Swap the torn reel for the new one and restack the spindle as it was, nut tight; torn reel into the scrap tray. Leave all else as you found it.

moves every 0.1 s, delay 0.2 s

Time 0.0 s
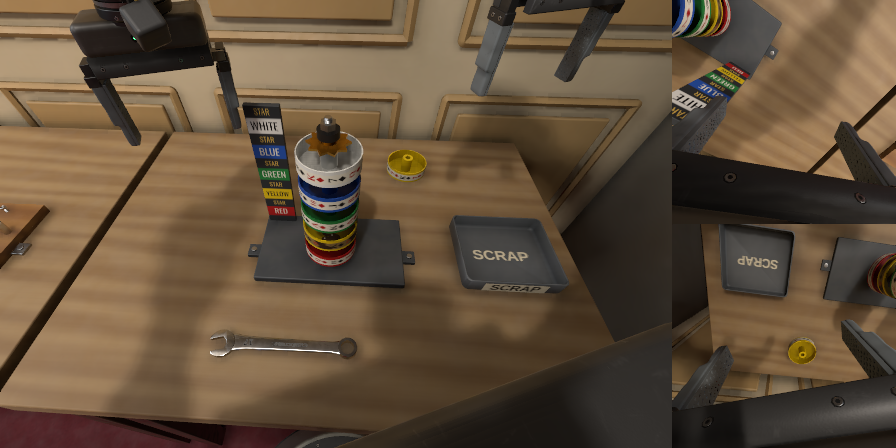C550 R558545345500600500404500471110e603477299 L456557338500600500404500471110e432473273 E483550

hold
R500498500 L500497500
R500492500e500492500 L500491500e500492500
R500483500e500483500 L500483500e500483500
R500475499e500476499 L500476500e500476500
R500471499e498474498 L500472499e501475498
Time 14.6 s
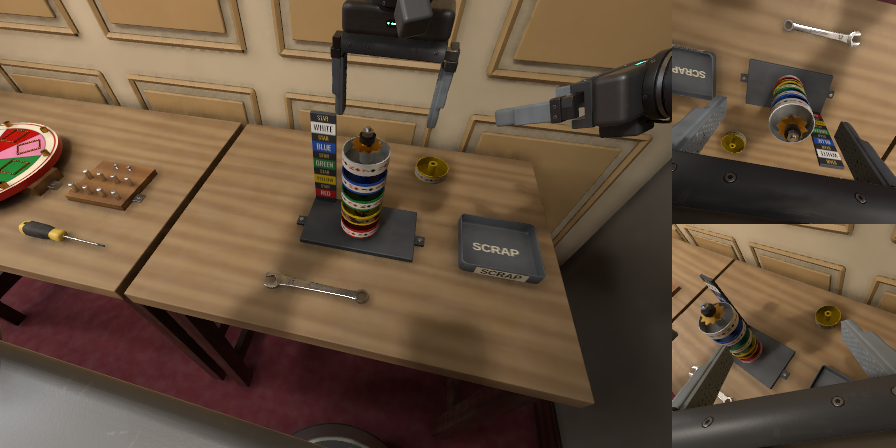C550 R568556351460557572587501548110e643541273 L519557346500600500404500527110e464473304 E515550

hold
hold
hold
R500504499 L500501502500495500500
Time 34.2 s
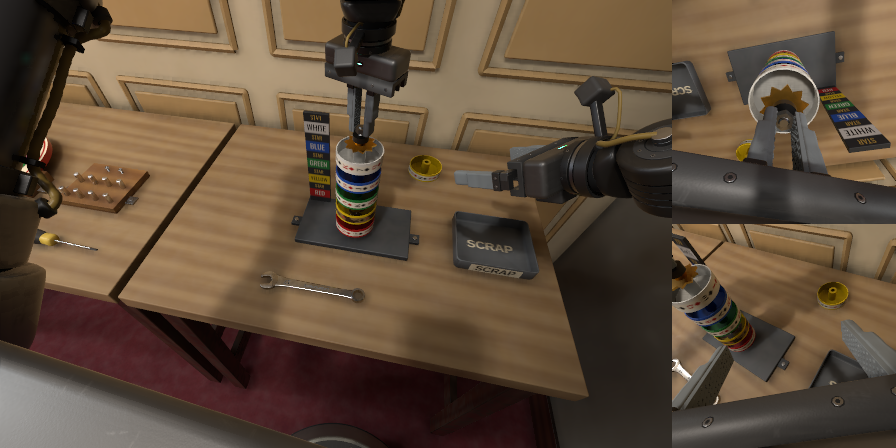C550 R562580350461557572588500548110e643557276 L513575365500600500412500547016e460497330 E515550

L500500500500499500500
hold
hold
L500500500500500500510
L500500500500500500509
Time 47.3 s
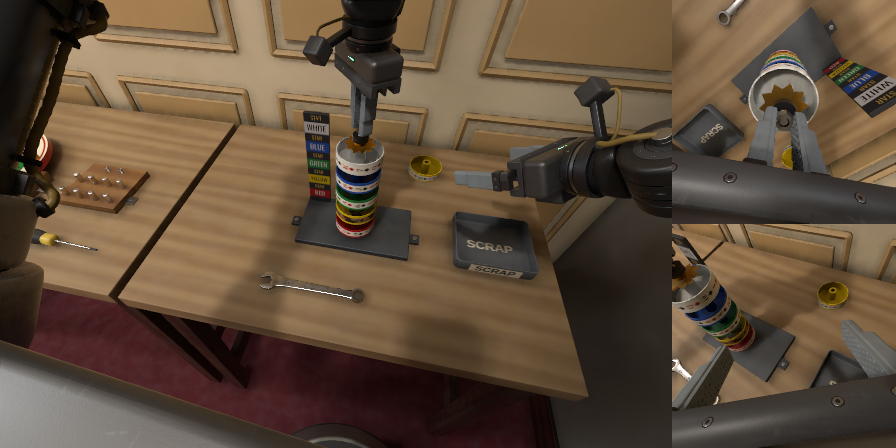C550 R562581350461557572588500548110e642557276 L513574365500600500443500582016e461496329 E515550

L500498500
hold
hold
hold
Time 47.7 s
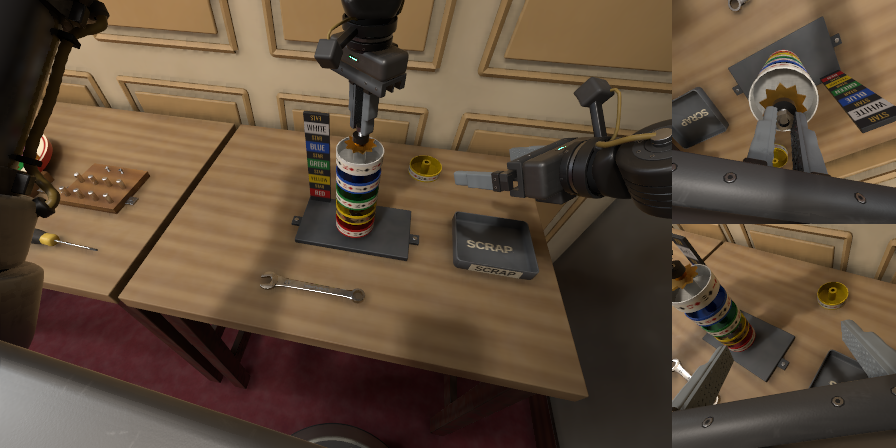C550 R562581350461557572588500548110e642557276 L513574365500600500438500579016e461496329 E515550

L500495499
L500488499
L500480499
L498476500
L491478501
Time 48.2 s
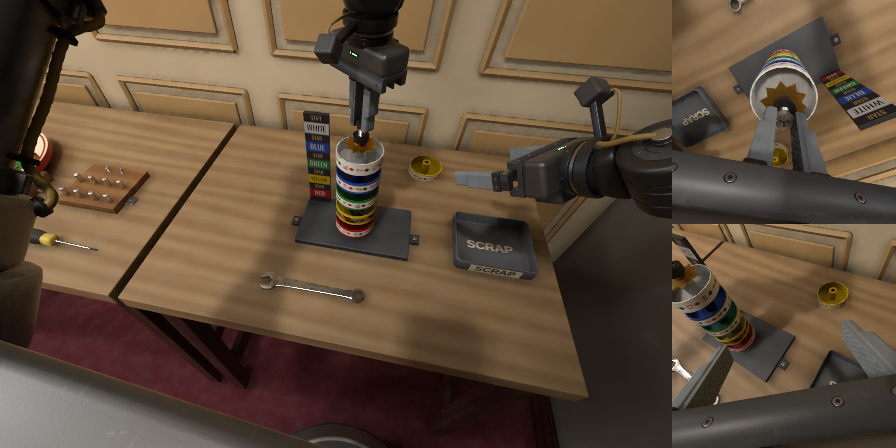C550 R562581350461557572588500548110e643557275 L513571365500600500438500579016e462494327 E515550

L480484503
L466492505e471490498
R498500500 L453498506e459492501
R493499500 L445501507e452495502
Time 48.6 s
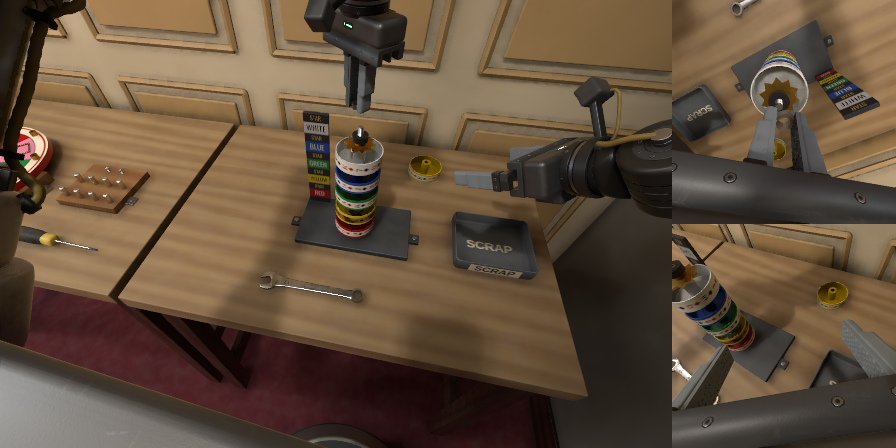C550 R562581350461557572588500548110e642557276 L508563366500600500438500579016e456490326 E515550

R486499500 L442502507e450498501
R474498500 L441503507e452499498
R462499499 L441503507e454500496
R449497499 L440502508e457501495
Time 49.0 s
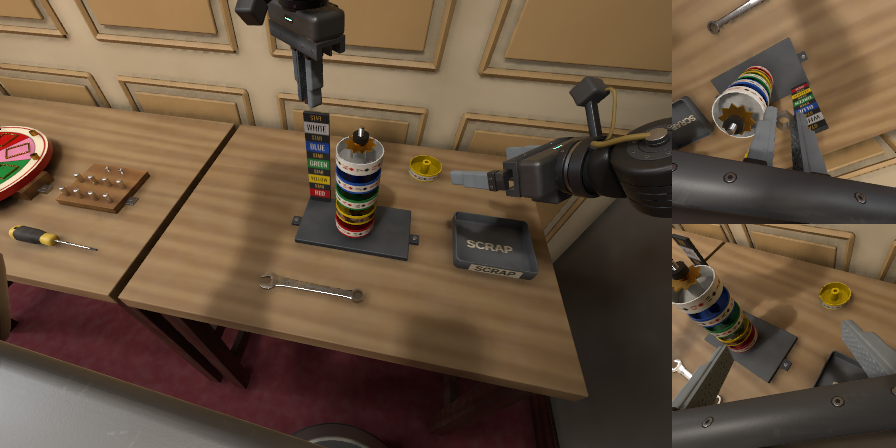C550 R558580350461557572588500548110e639556280 L487563369500600500438500579016e437488326 E515550

R442497499e457471541 L441502508e460501494
R441497504e452469539 L447503507e465502493
R444497509500499499500e450470535 L455502505e472502493
R450498516e455477527 L468501503
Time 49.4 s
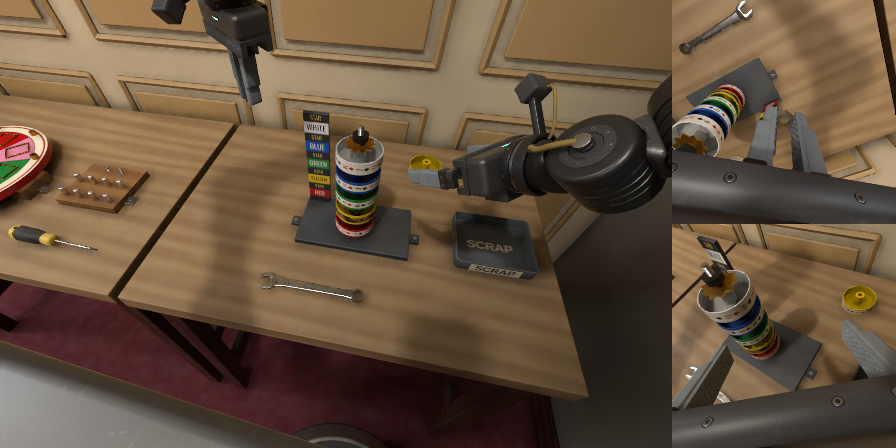C550 R538579350461557572588500548110e623547296 L463565372500600500438500579016e420489324 E515550

R460498520500500500500 L480500502
R473499518 L491499501
R484499511
R493499505
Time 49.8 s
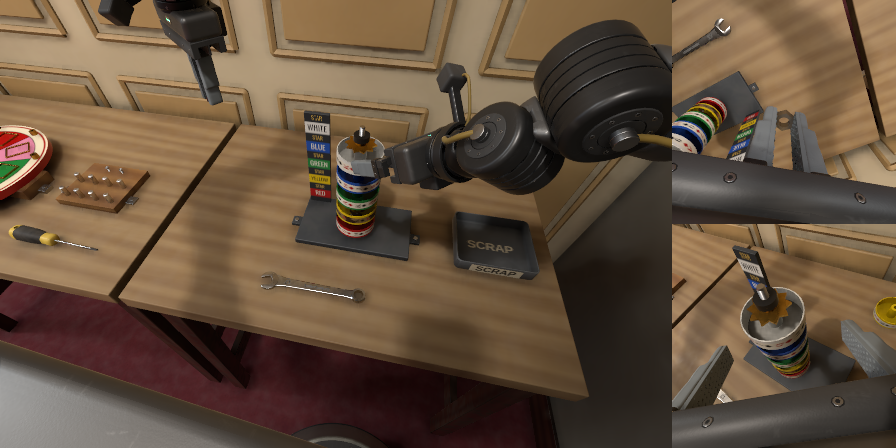C550 R520579356461558572588500548110e607541305 L451565373500600500438500579016e415489322 E515550

hold
hold
L500500500
hold
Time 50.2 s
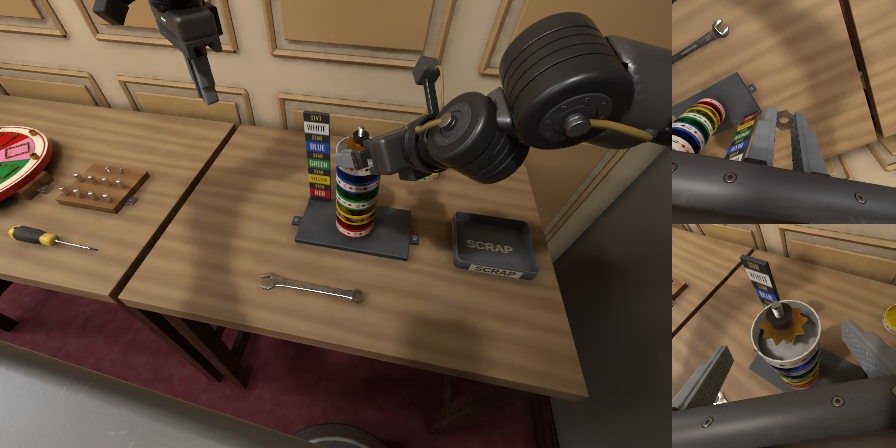C550 R516579358461558572588500548110e605541306 L451565373500600500438500579016e414489322 E515550

R500503502
R498507505
R495514509500500500494
R492521515
R491522518500500500487
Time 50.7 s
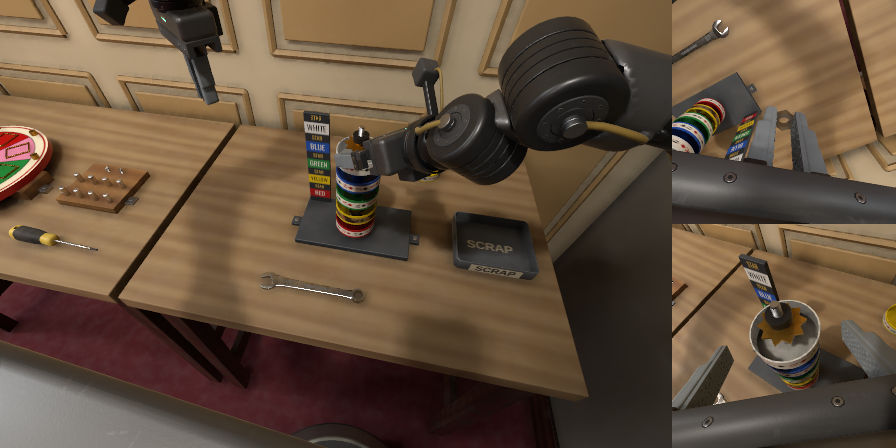C550 R516580360461557572588500548110e604544307 L451565373500600500438500579016e414489322 E515550

R492513516
R494504510
R497500504
hold
